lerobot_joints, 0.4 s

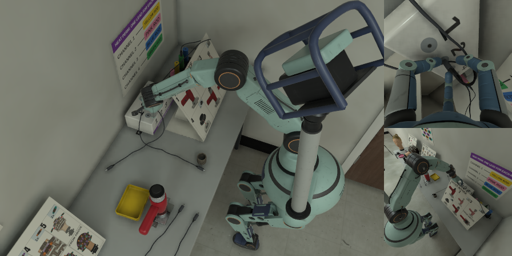R joints -10 33 88 -48 45 102, 603 -20 107, 31 -45 -84, 42 -72 55, 34, tips 0 -22 143, 22 13 146, -22 15 145. Torso joints 201. Base. Camera 53 814 1276, 23 -54 -81, -92 -39 0
{"j1.pos": -9.7, "j2.pos": 32.7, "j3.pos": 87.6, "j4.pos": -47.8, "j5.pos": 44.8, "j6.pos": 102.0, "grip.pos": 24, "thumb_x.pos": 0.0, "thumb_y.pos": -22.4, "thumb_z.pos": 142.6, "index_x.pos": 22.3, "index_y.pos": 13.4, "index_z.pos": 145.6, "middle_x.pos": -21.5, "middle_y.pos": 14.7, "middle_z.pos": 145.5, "t1.pos": 200.5, "forward.pos": 0.0, "left.pos": 0.0, "turn_left.pos": 0.0}

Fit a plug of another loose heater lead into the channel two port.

{"j1.pos": -9.9, "j2.pos": 32.7, "j3.pos": 87.6, "j4.pos": -47.7, "j5.pos": 45.0, "j6.pos": 102.0, "grip.pos": 31, "thumb_x.pos": 0.0, "thumb_y.pos": -35.3, "thumb_z.pos": 148.5, "index_x.pos": 24.3, "index_y.pos": 14.5, "index_z.pos": 146.4, "middle_x.pos": -24.7, "middle_y.pos": 14.1, "middle_z.pos": 146.3, "t1.pos": 200.4, "forward.pos": 0.1, "left.pos": 0.1, "turn_left.pos": 0.0}
